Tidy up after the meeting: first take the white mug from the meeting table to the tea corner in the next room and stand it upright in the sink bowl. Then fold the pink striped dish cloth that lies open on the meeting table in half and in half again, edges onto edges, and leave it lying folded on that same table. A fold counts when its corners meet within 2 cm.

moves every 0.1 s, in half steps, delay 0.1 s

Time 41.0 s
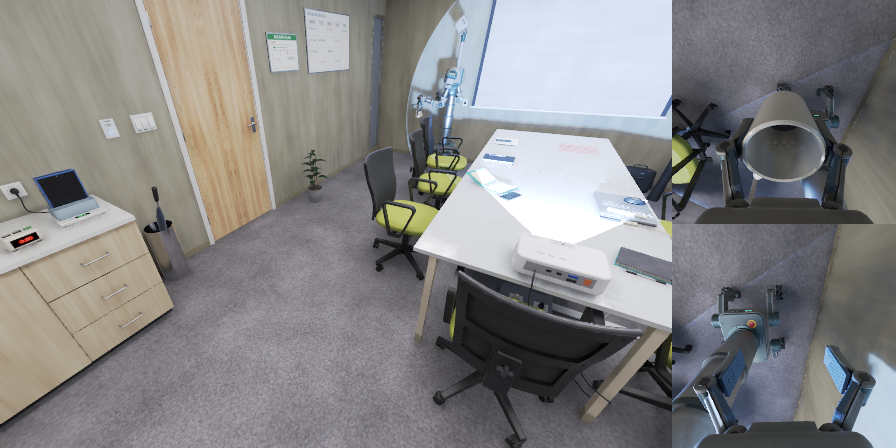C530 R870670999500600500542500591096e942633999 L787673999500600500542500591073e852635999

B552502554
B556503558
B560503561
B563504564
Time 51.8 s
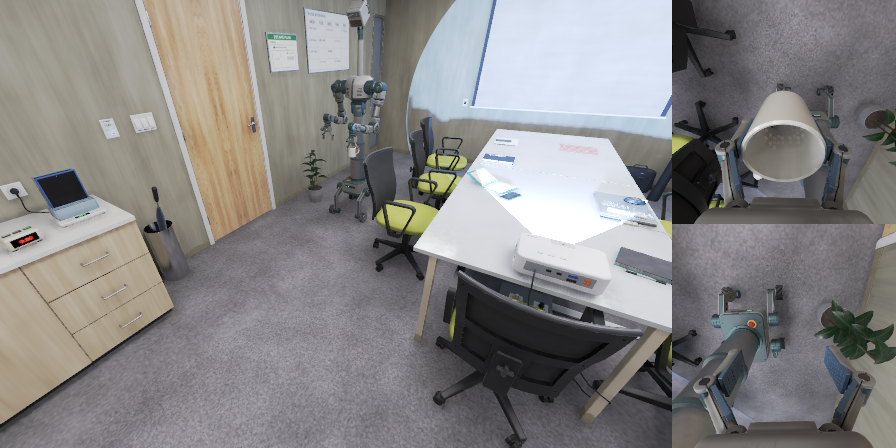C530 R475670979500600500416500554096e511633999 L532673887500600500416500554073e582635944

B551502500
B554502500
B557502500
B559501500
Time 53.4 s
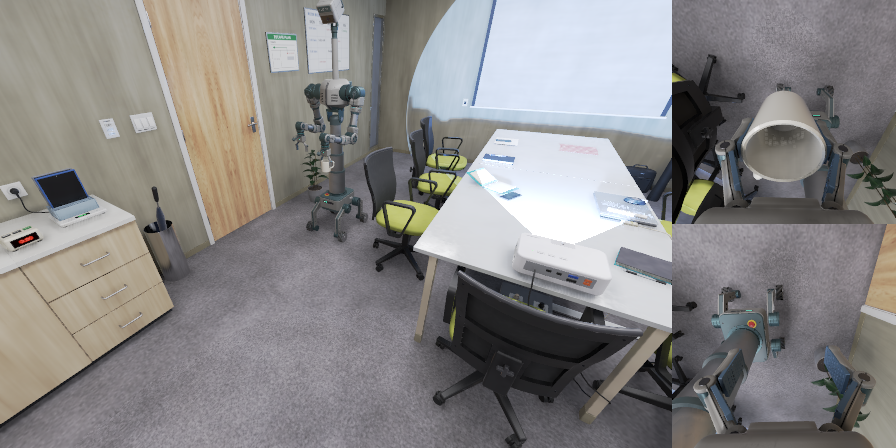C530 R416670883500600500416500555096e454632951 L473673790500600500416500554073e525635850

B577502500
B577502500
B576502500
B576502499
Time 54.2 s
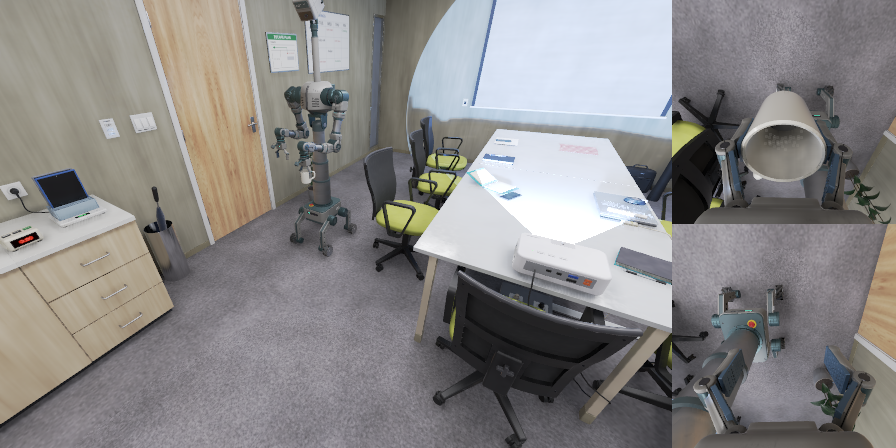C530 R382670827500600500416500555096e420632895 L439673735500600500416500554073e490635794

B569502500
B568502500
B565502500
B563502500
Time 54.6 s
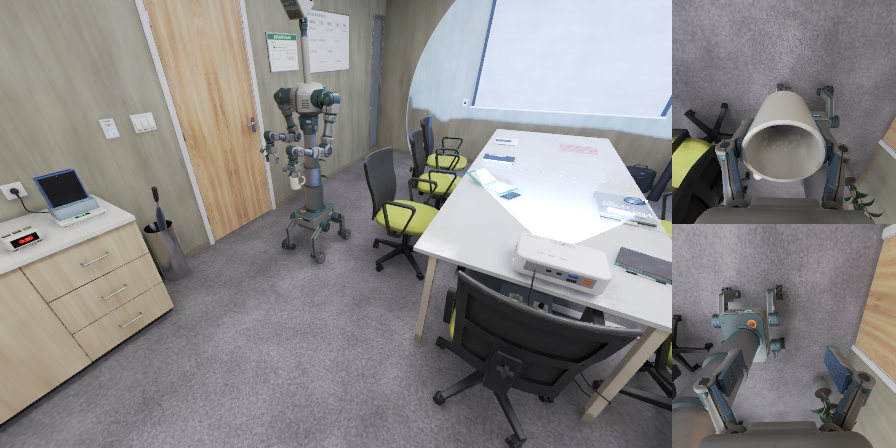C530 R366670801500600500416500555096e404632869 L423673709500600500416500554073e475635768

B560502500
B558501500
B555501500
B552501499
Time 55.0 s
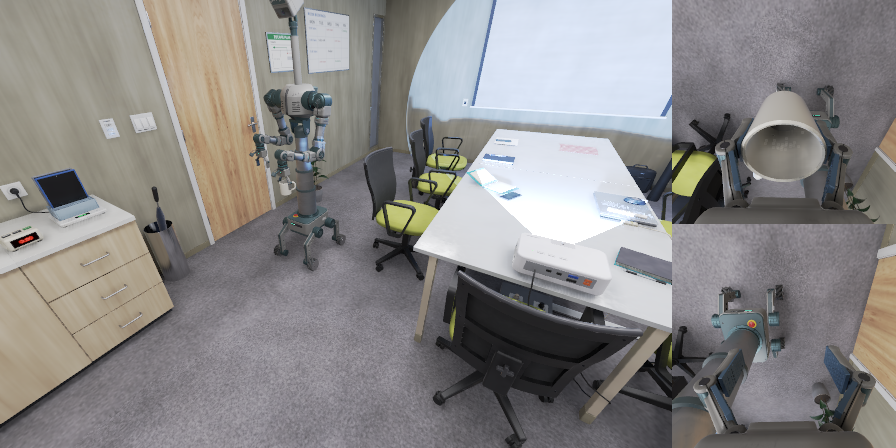C530 R352670779500600500416500555096e391632847 L409673686500600500416500554073e461635746

B548502499
B545502500
B542501500
B539501500
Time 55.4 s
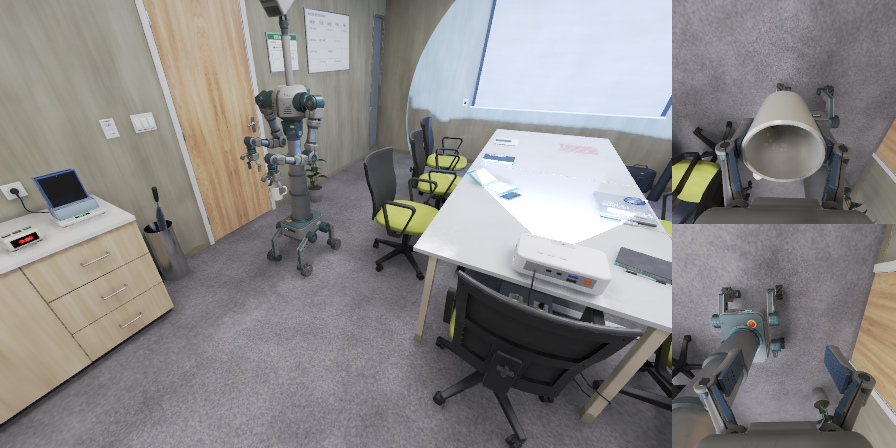C530 R341670761500600500416500555096e380632829 L398673668500600500416501554073e450635728

B535501500
B531501500
B528500500
B524501500
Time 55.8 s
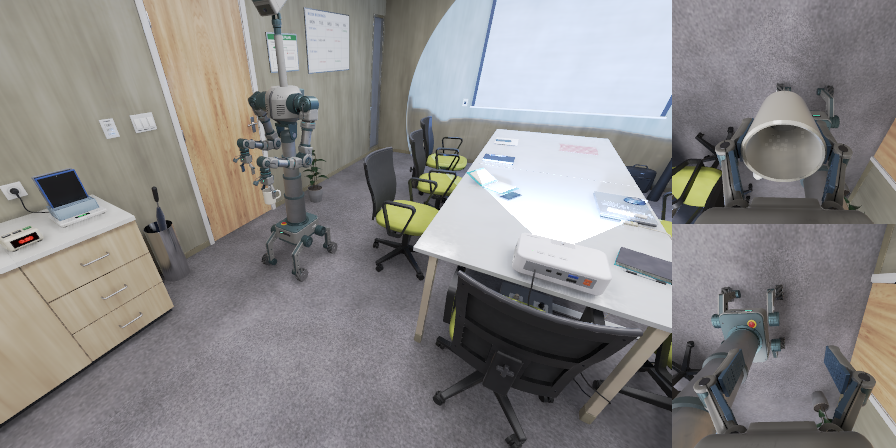C530 R334670749500600500416500555096e372632816 L391673656500600500416500555073e442635714

B519501500
B515501500
B511500500
B507500500
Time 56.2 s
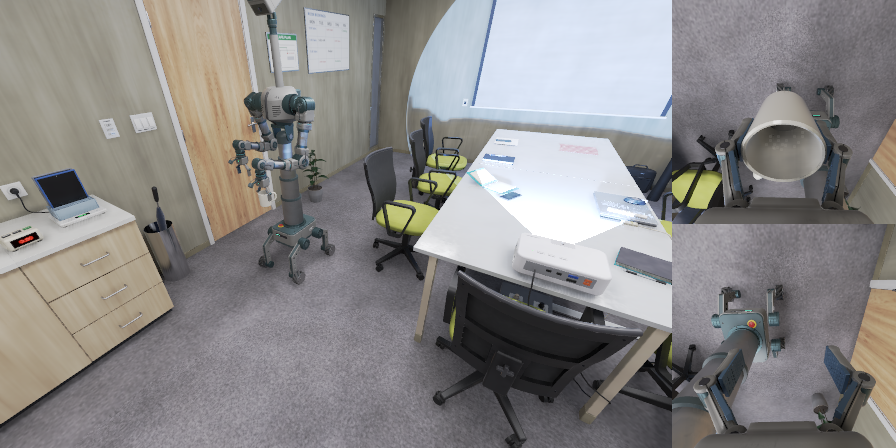C530 R329670740500600500416500555096e367632808 L385673648500600500416500555073e437635707

hold
B503500502
B508500505
B514500509
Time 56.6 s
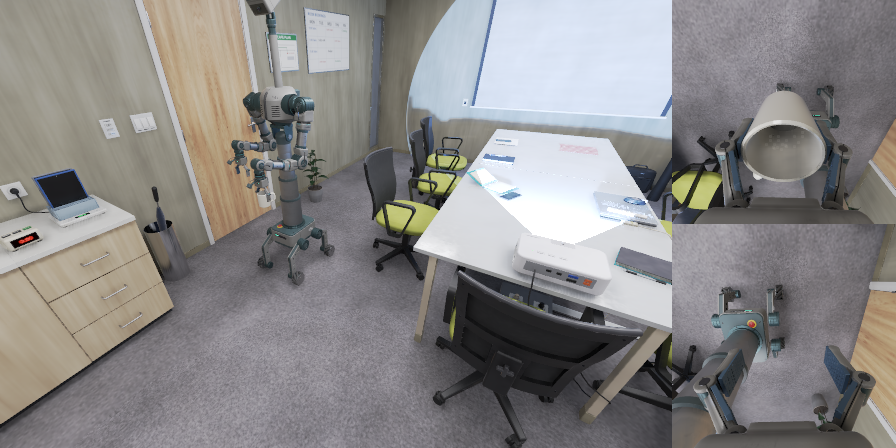C530 R328670738500600500416500555096e366632806 L385673646500600500416500554073e436635705

B520500512
B526500516
B531501520
B537501524
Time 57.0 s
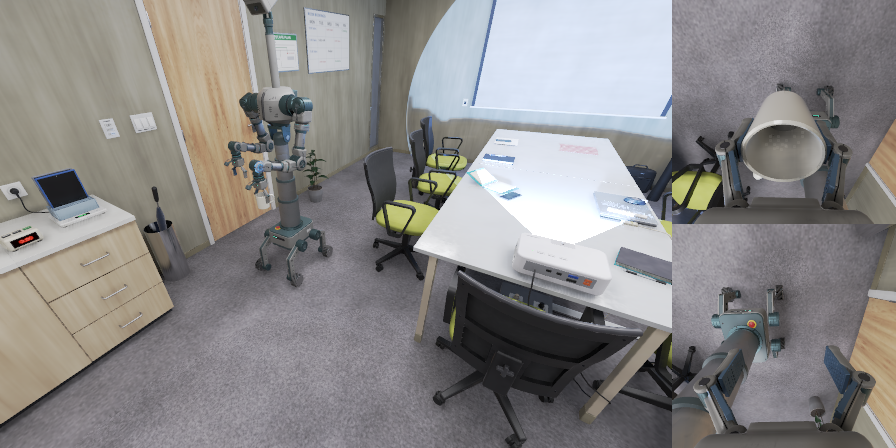C530 R324670729500600500414500552096e359633798 L384673639500600500414500551073e433635699

B542501527
B547501530
B551502533
B556502535
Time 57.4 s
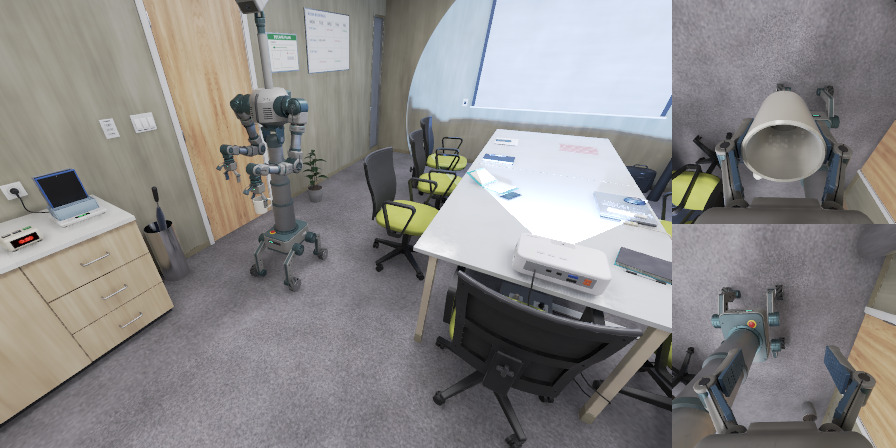C530 R318670711500600500411500546096e347633779 L384673625500600500411500546073e429635687

B560502538
B563502540
B566502542
B569503544
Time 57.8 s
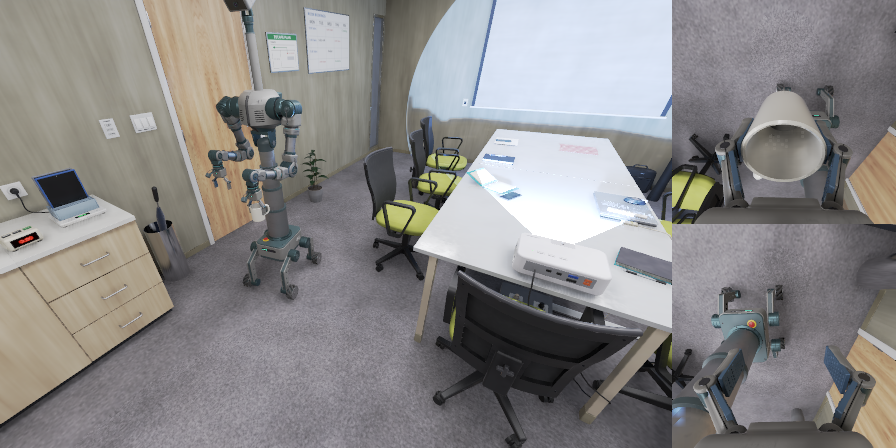C530 R311670680500600500407500536096e332633751 L386673602500600500407501536073e423635668

B571503546
B573503547
B574503547
B575504547
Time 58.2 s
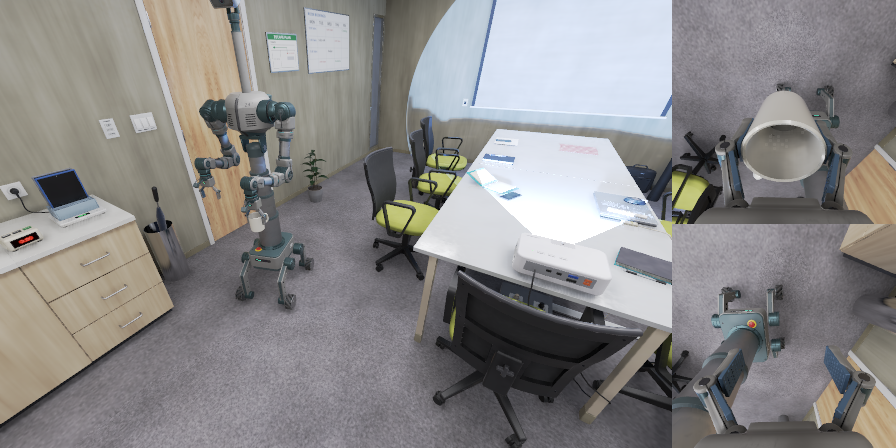C530 R306670637500600500402500521096e318633714 L392673571500600500402501521073e420635645

B574504548
B574503548
B574503547
B573503546
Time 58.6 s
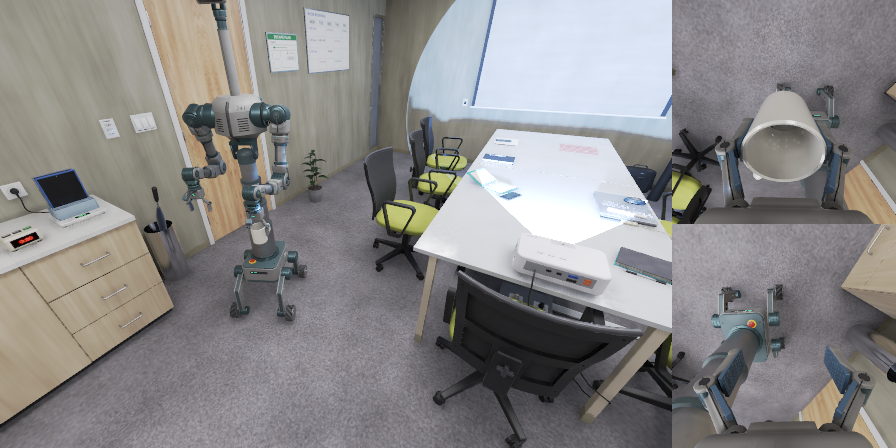C530 R309670596500600500400500507096e309633674 L403673543500600500400500507073e420635620

B571503545
B568503544
B566503542
B563502540
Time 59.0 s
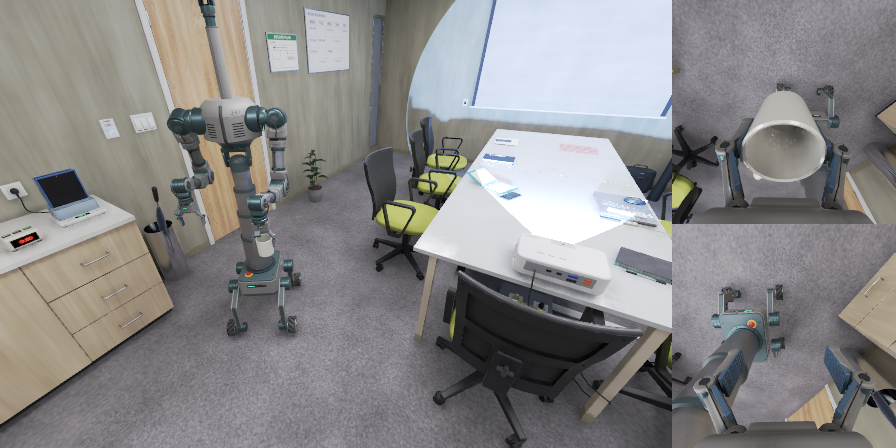C530 R316670558500600500400500494096e306633635 L417673518501600500400501493073e423635597

B559502538
B555502536
B551502533
B546501530
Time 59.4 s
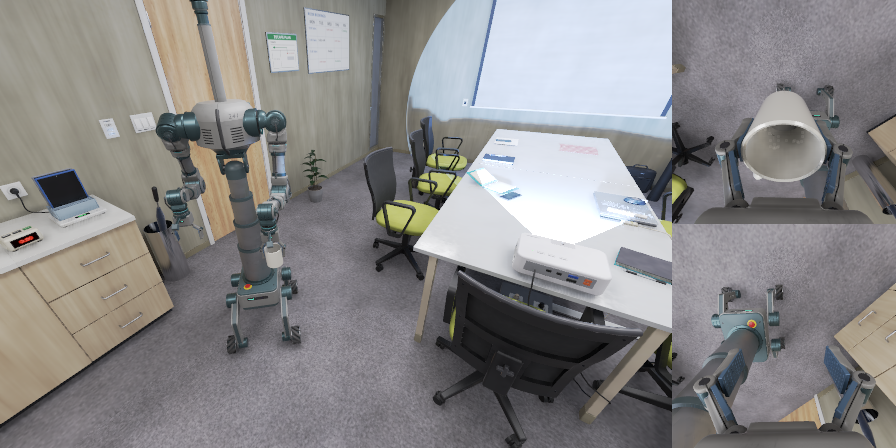C530 R325670530500600500401500483096e307632602 L429673501500600500401500483073e428635578

B541501526
B536500523
B531500520
B526500516
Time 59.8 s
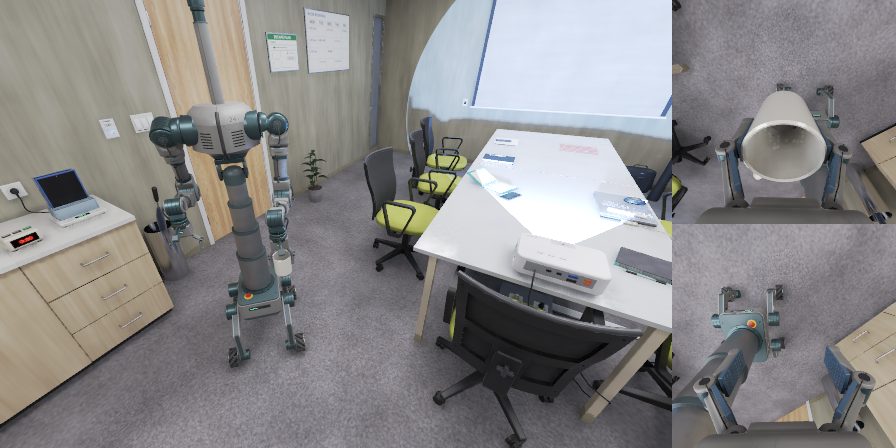C530 R335670507500600500403500475096e310632579 L441673487500600500403500475073e433635564

B520501512
B513501509
B507500505
B503500501
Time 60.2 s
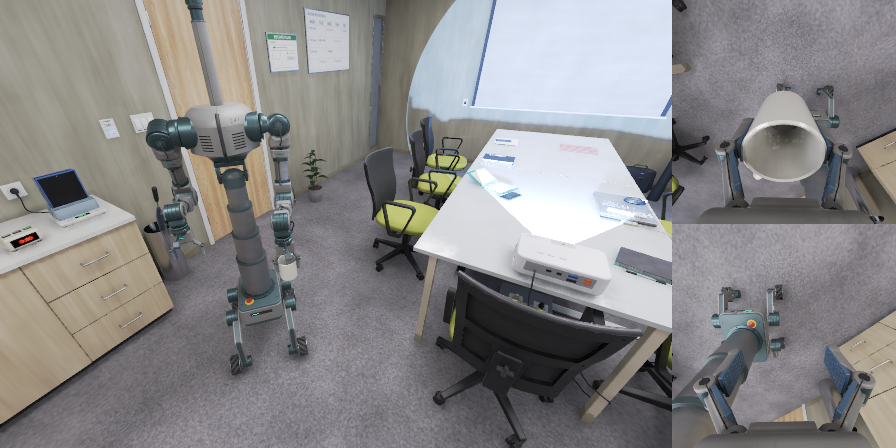C530 R341670495500600500404500470096e313632568 L448673480500600500405500470073e436635558

B504500500
B509500500
B515500500
B520500499
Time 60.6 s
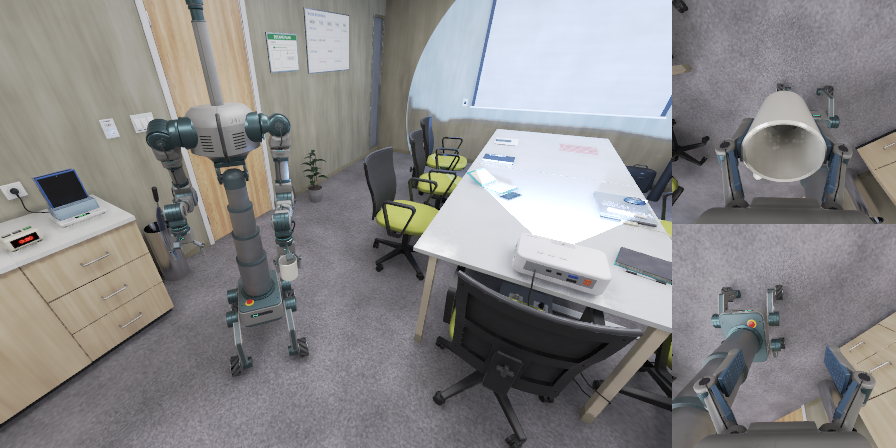C530 R341670494500600500405500470096e313632566 L449673480501600500405500470073e436635556

B525500499
B531499500
B536499500
B540500500
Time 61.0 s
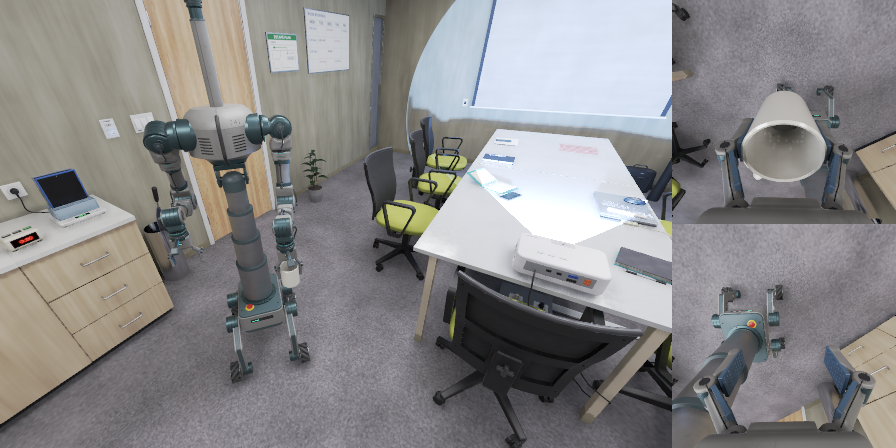C530 R344670485500600500405500470096e317633556 L452673470500600500405500470073e439635546

B545500500
B549500499
B553499499
B556499499
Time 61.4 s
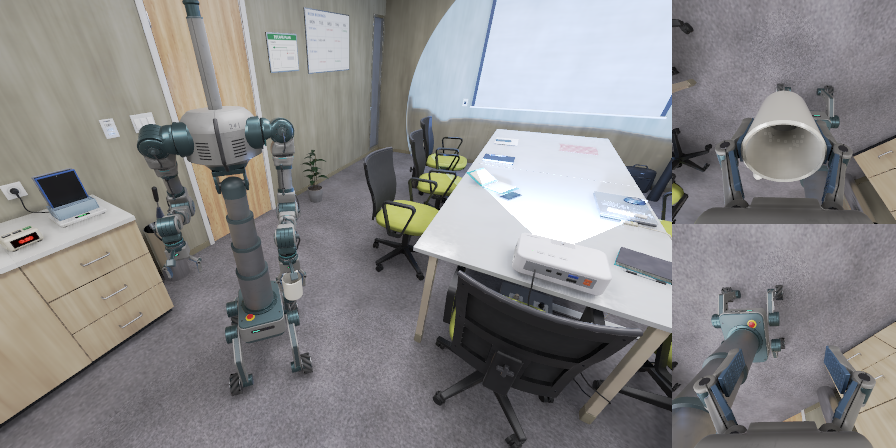C530 R350670465500600500404500470096e322633538 L458673450500600500405500470073e445635528

B560499500
B563500500
B566500499
B568500499
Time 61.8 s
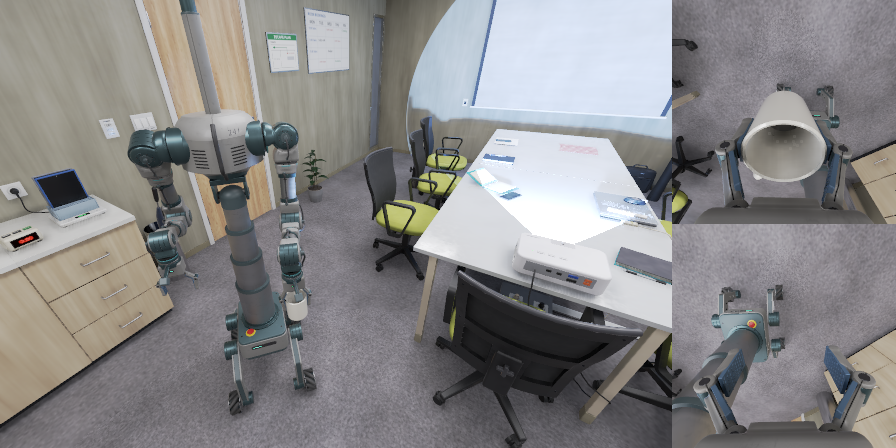C530 R356670444500600500404500470096e329633513 L464673429500600500405500470073e452635503

B570499499
B572499499
B574499499
B575500500
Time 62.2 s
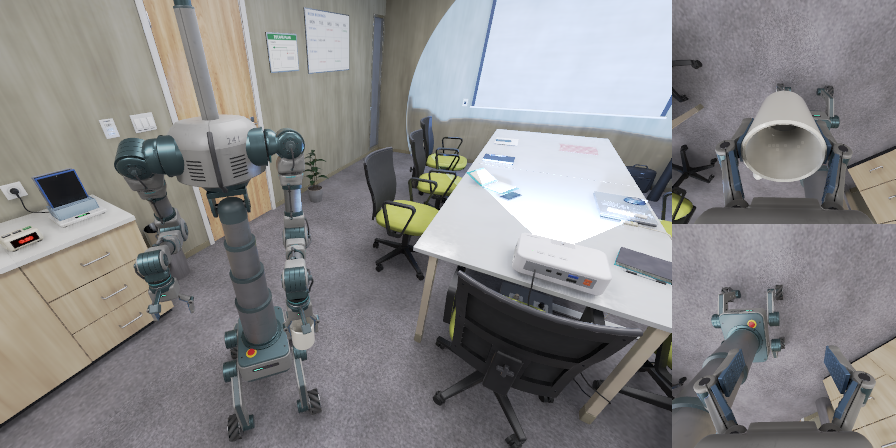C530 R366670412500600500404500471096e338633485 L473673397500600500404500470073e461635474

B576500500
B576500499
B575499499
B575499499
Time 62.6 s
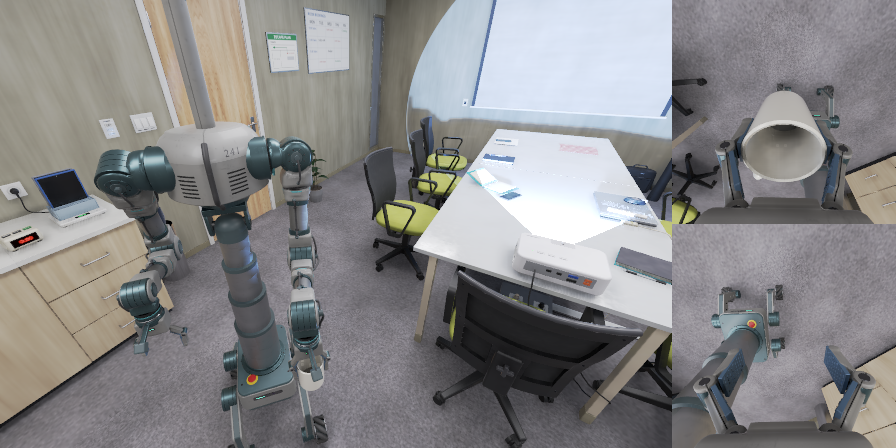C530 R375670381500600500404500471096e348633454 L483673365500600500404500471073e470635443

B574499499
B573499499
B571499500
B570500500
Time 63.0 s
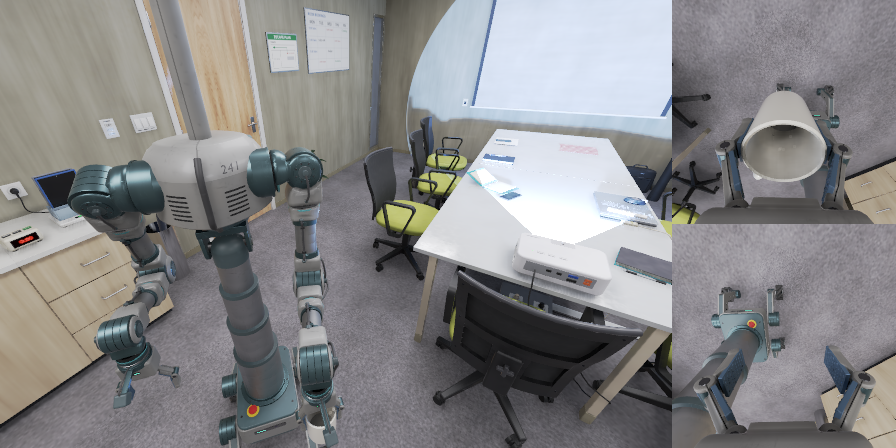C530 R384670350500600500404500471096e356632424 L491673335500600500404500471073e479635412

B567500499
B564500499
B560499499
B557499500
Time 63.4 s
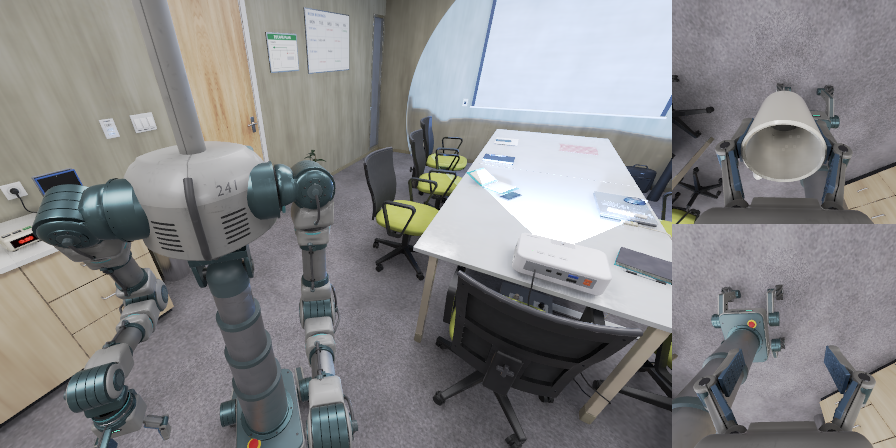C530 R392670322500600500404500471096e365632396 L499673306500600500404500471073e488635384

B554500500
B551500499
B546500499
B541499500
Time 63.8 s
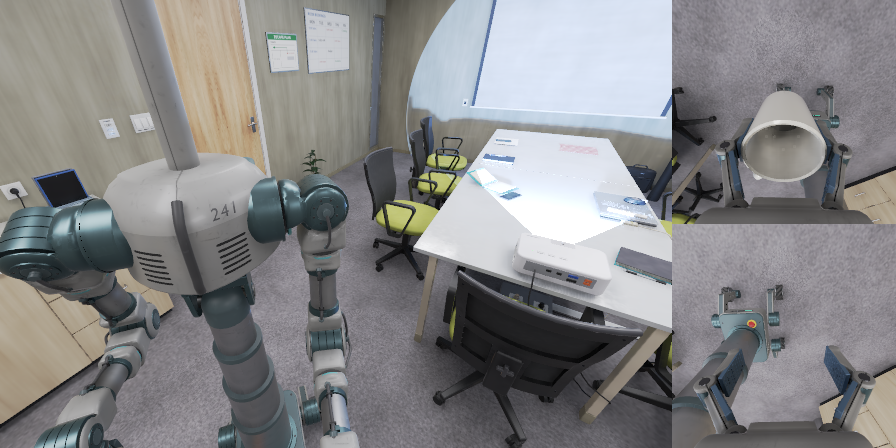C530 R399670300500600500404500472096e371632373 L506673284500600500404501471073e494635362

B537500500
B532500500
B527500500
B522499500
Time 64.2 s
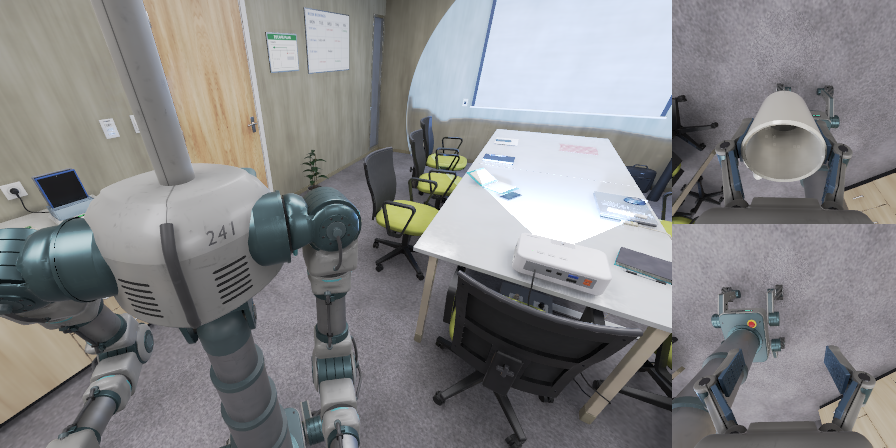C530 R403670284500600500404500472096e376632358 L510673268500600500404500471073e499635346

B517500499
B511500499
B506500500
hold
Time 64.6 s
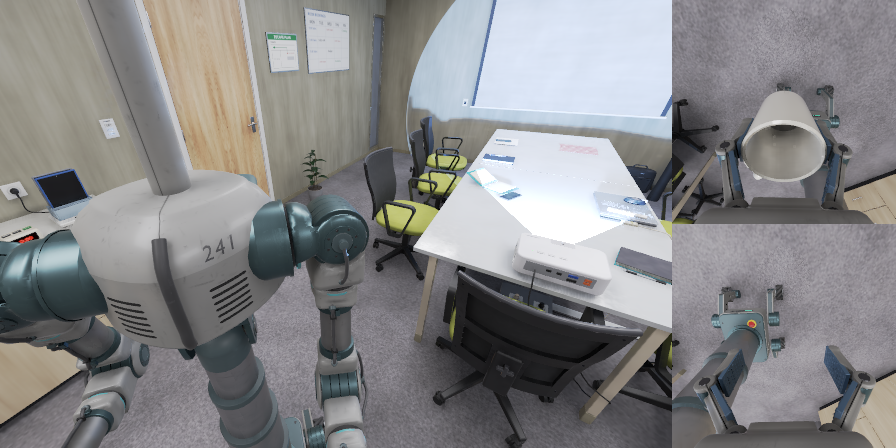C530 R405670277500600500404500472096e378632350 L512673260500600500404500471073e501635338

B504500500
B509500500
B516500500
B521500500
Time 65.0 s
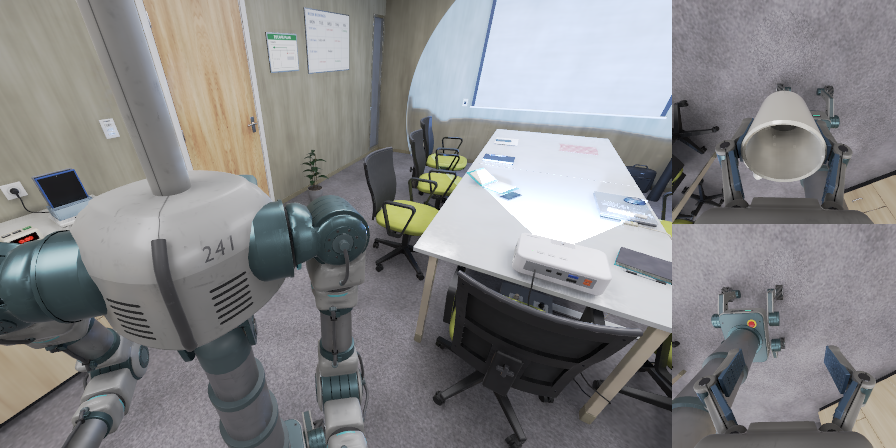C530 R405670276500600500404500472096e379632348 L513673260501600500404500471073e501635336

B526500500
B531500500
B536499501
B540499501
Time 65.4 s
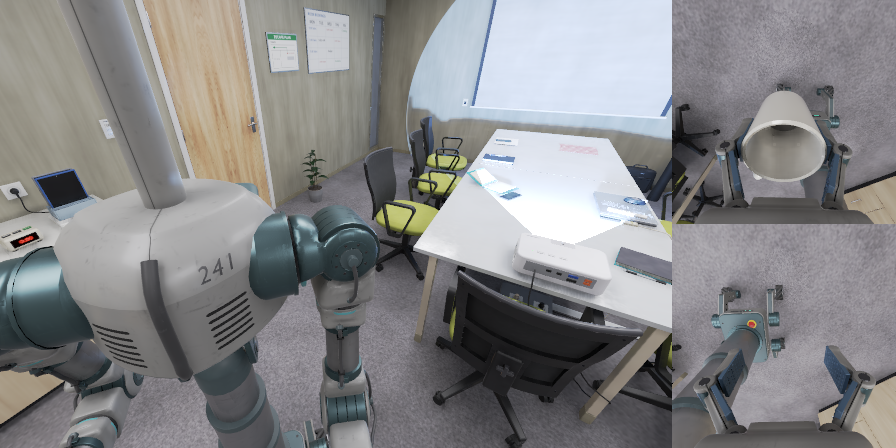C530 R408670266500600500404500472096e382633338 L516673250500600500404500471073e505635326

B544500500
B549500500
B553500500
B557500501
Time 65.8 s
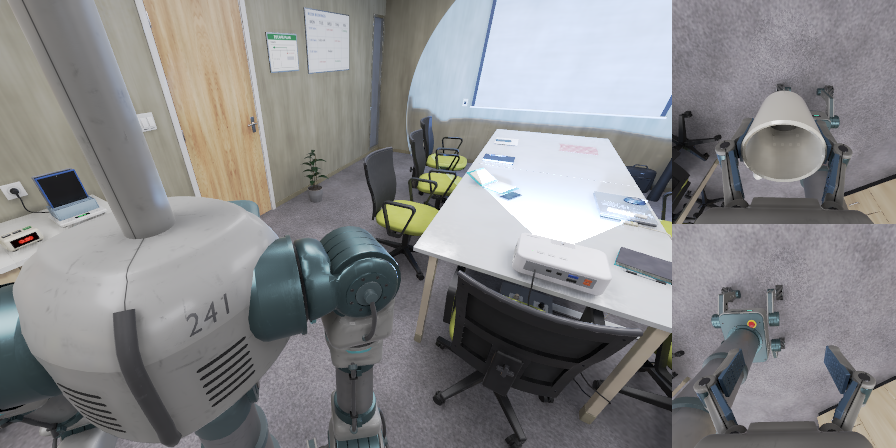C530 R414670247500600500404500472096e387633320 L521673230501600500404501471073e510635308

B560500501
B563499500
B566499500
B568499501
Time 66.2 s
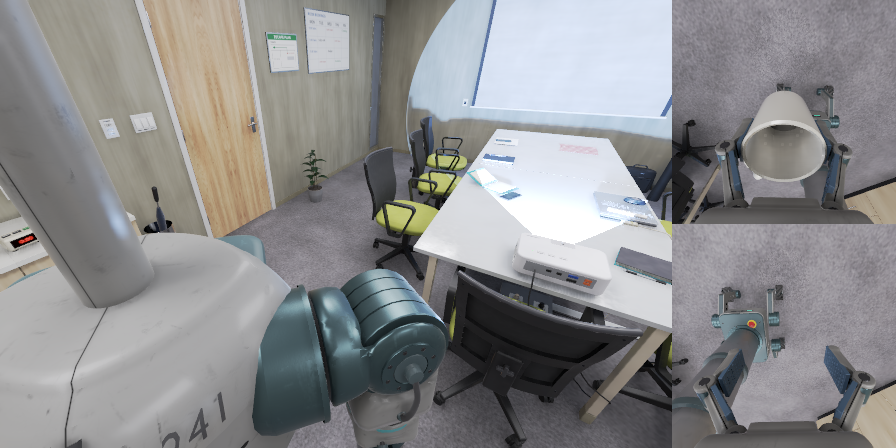C530 R421670225500600500404500471096e394633295 L528673209500600500404500471073e517635283

B570500501
B572500500
B574500500
B575499501
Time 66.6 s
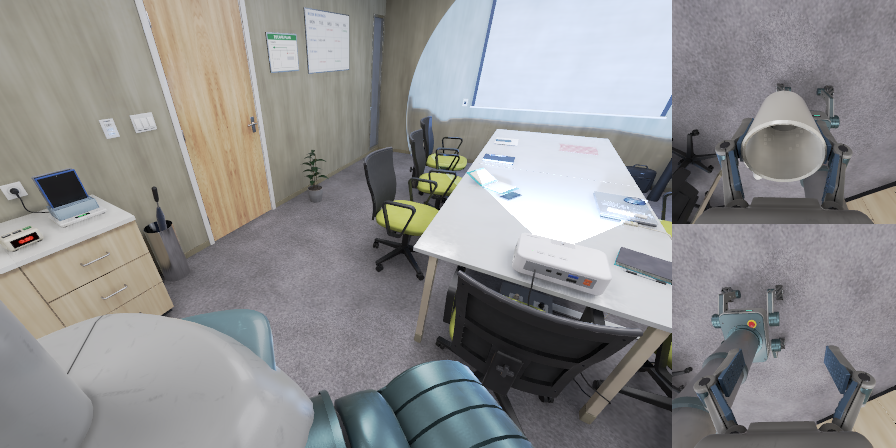C530 R430670193500600500404500471096e403633266 L537673177501600500404501471073e525635255

B575499501
B576499501
B575500500
B575500500
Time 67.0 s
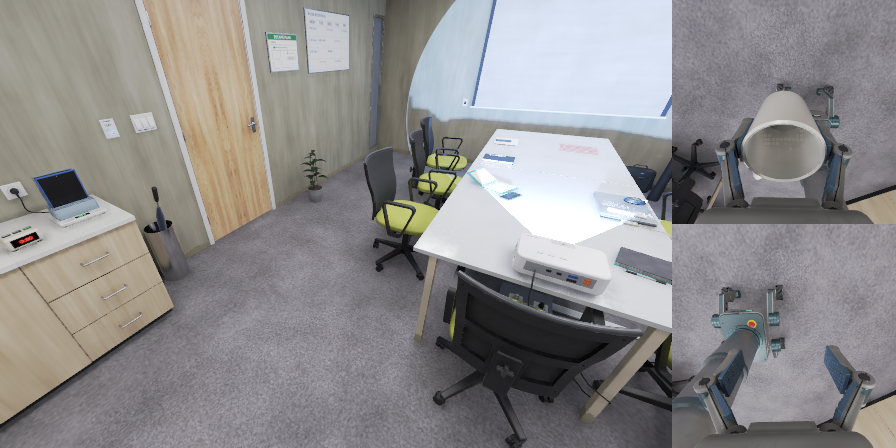C530 R439670162500600500404500471096e412633235 L547673146500600500404500471073e534635224

B574500501
B573499501
B572499501
B570499500
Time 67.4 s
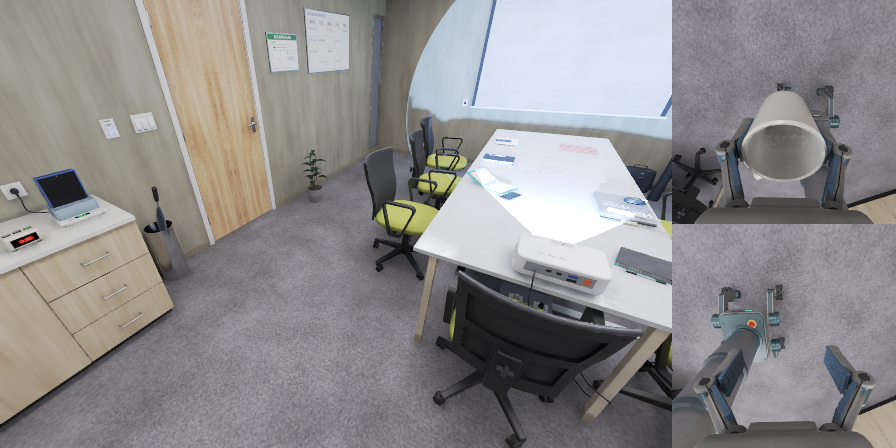C530 R448670135500600500404500471096e421632204 L555673119500600500404500471073e544635193

B567500500
B564500500
B561500501
B558499501
